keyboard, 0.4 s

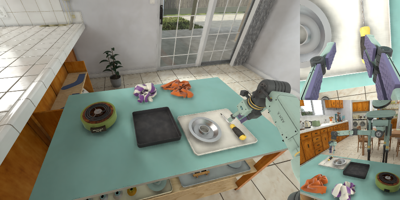R 439 517 468, 1 95 30, 100 -4 8, 46. Base. Head -22 40. Camera 642, 0 64 77, 100 0 0

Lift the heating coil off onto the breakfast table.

> a106 r12 w16 i4 e15 j4
